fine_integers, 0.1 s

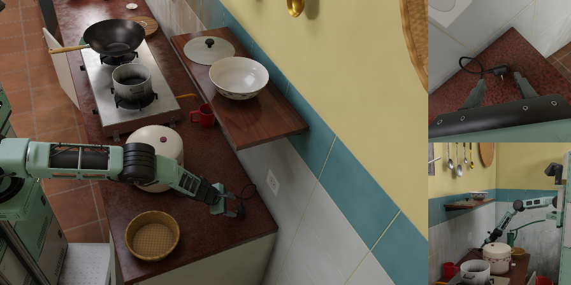R 907 87 848, 64 19 -75, 2 -97 -23, 62. Camera 764 -743 2100, 4 68 -73, 100 -1 5
90708,8696,84787,-27457,852,-9912,6173

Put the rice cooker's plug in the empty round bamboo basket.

92425,9070,82768,-27481,985,-9960,6172
